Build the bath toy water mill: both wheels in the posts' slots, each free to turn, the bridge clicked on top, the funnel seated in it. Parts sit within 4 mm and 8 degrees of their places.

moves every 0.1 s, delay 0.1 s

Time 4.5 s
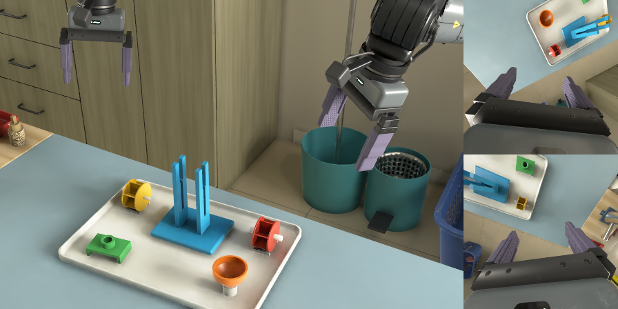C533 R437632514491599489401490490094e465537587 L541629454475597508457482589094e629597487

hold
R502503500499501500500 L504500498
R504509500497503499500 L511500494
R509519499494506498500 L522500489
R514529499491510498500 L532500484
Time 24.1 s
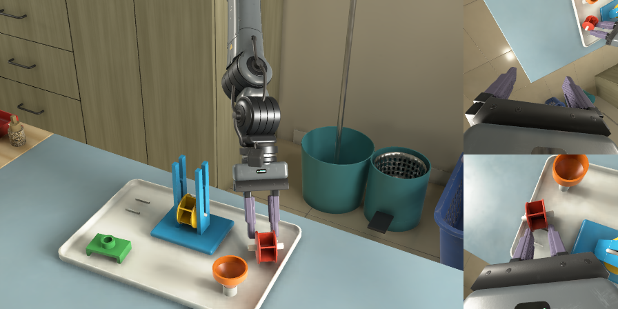C533 R513686471505583444400500492031e504588576 L590629429475597508457482589094e650599492

R492459504499505500500e492488523
R486454509499509500500e490484527
R482453512498513500500e490482529
R478452514498515500500e491480528
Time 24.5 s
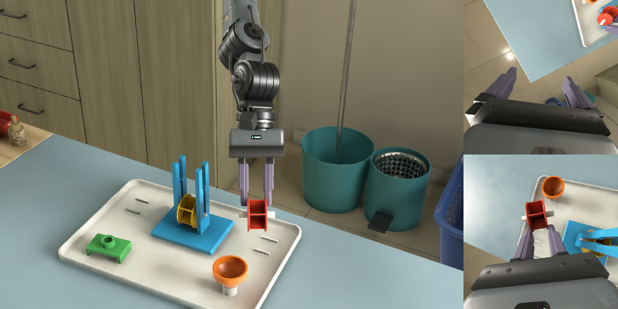C533 R509669474499582443400500502031e501584584 L590629429475596508458482589094e650599492

R475455516498516500500e492479527
R471461519498517501500
R467469522498518501500
R466482523498516501500
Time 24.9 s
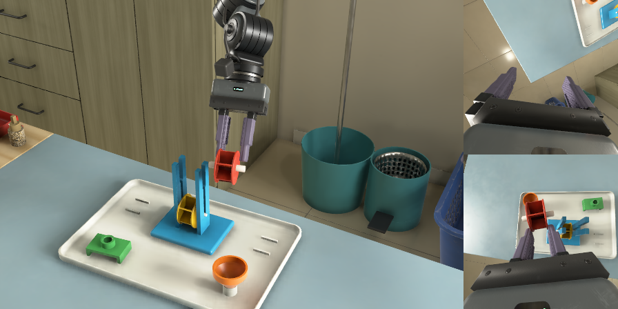C533 R495649483482580443405500530031e496572598 L590629429475596508457482589094e650599492

R468494522499512501500
R477500516499508501500e500491510
R485501509499505501500
R494501504
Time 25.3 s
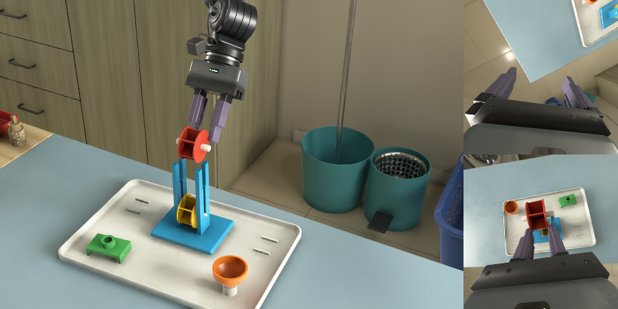C533 R485647490473579444409499542031e495567603 L590629429475596508457482589094e650599492

R498501502500501500500
hold
hold
hold
hold
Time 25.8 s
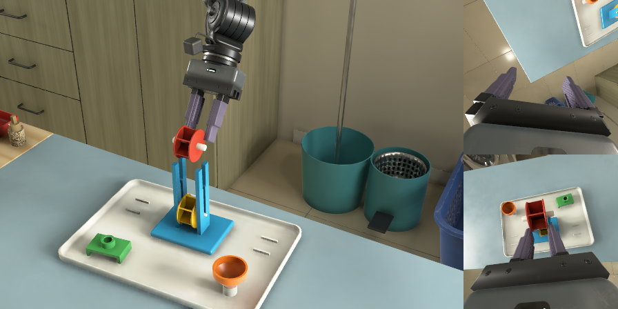C533 R484648491473579445410499543031e495567603 L590629429475597508457482589094e650599491

hold
R500506499
R500514499
R500520500
R500522501
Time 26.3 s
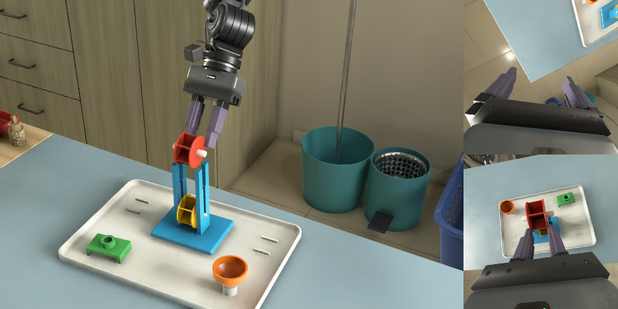C533 R484652490473579445410499543031e496568603 L590629429475597508457482589094e651599491

R500523500
R500522500
R501521500
R500519501
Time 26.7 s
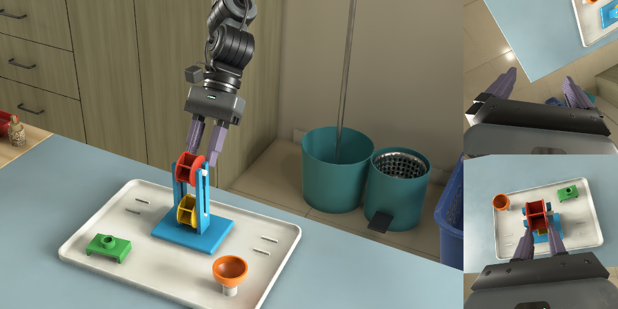C533 R484663490473579445410499543031e500574599 L590629429475597508457482589094e651599491

R500515500
R500510500500500500517
R500506500
hold
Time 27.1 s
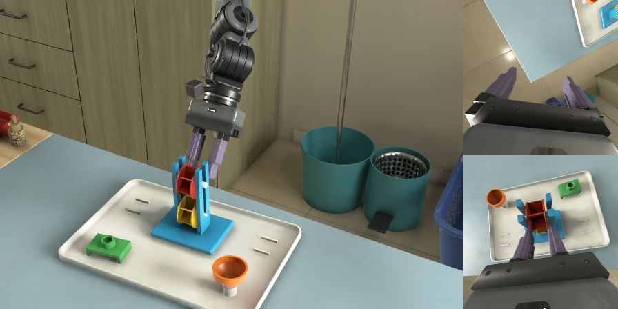C533 R484668491473579445410499543031e501576598 L590629429475597508457482589094e651599491

hold
hold
hold
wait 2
R500492500500500500540
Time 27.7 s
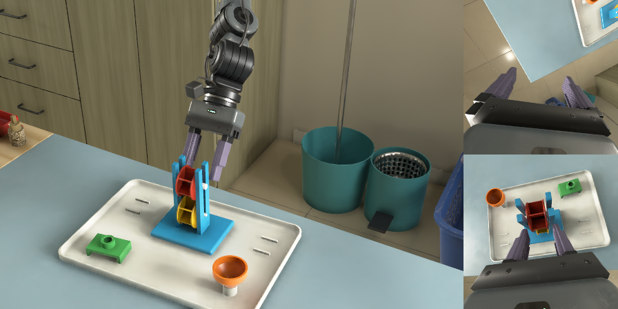C533 R484668490473579445410499543048e501576597 L590629429475597508457482589094e650599491

R499482500e497493507
R493470501e490485510
R485461501e481477511
R469463502500499500500e473473507
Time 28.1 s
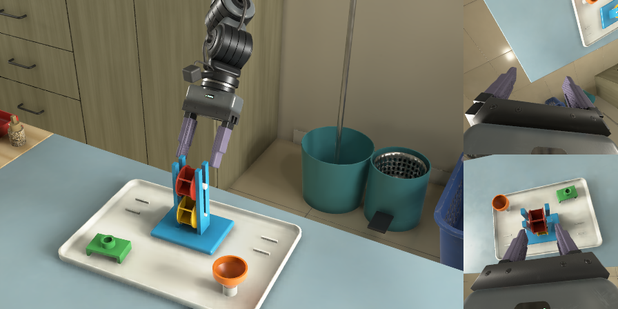C533 R482658491473579445410500543063e499573600 L590629429475597508457482589094e650599491

R457471502500498500500e470472502
R450478502501497500500e471474497
R448486500501497499500
R453504493500498499500
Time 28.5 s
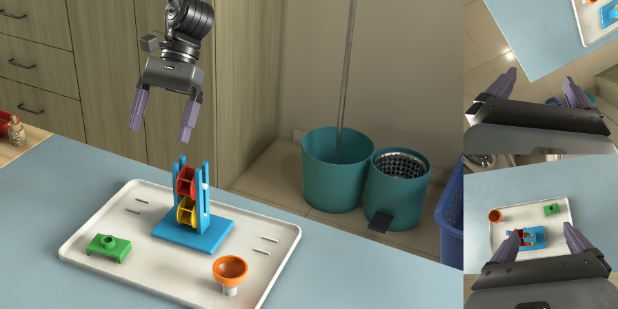C533 R463646491475579444408499540088e487561601 L590629429475596508457482589094e651599491

R461522485500498500500
R475537479500497500500
R485545476500497500500
R491549475500498500500
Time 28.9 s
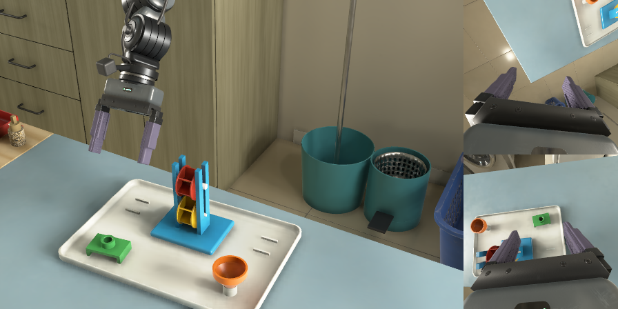C533 R448660483478579443407500536088e485570587 L589629429475597508457482589094e651600491

R493549476500498500500
R494544478
R495537481500499500500
R496526487
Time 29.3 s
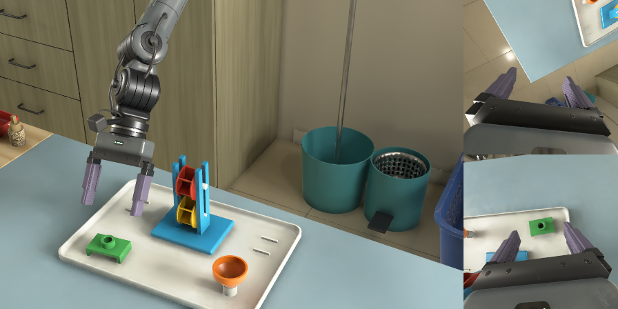C533 R445679473480579442406501534088e488581568 L590629429475597508457482589094e651599491

R497516493501499501500
R499508498
R500502499500500500500
hold
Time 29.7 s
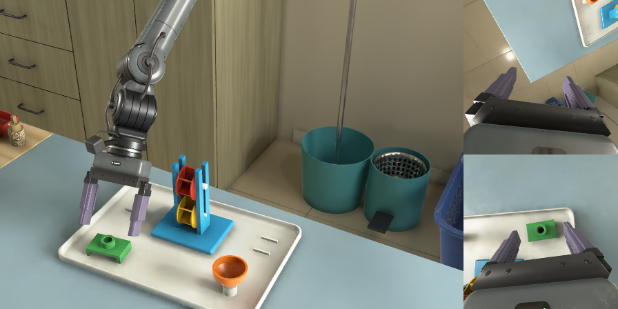C533 R444683471480579443406500533088e489582563 L590629429475597508457482589094e651599491

hold
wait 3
R499504499
R499509497
R499515495
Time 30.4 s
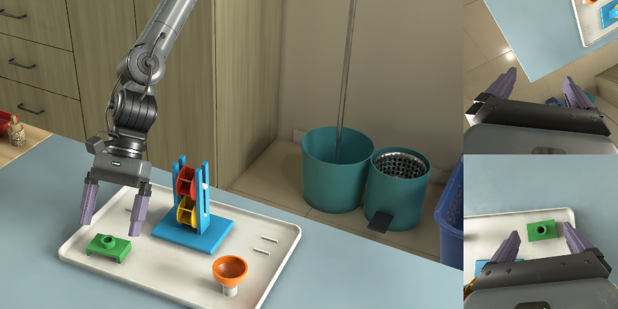C533 R444684471480579443406500533088e489583562 L590629429475597508457482589094e651599491

R498517494
R499514495
R499509497
R499505500
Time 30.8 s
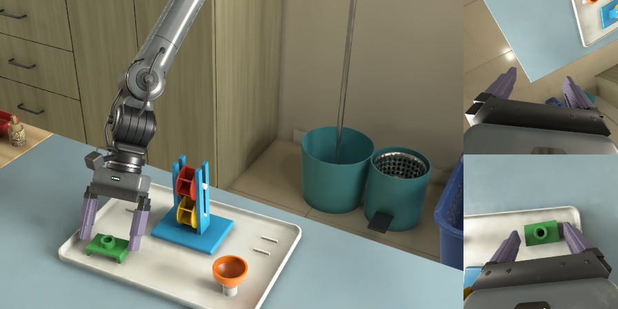C533 R444691469480579442406500533088e491584554 L590629429475597508457482589094e651600491

hold
hold
R500500499500500500460
R500500500500500500460
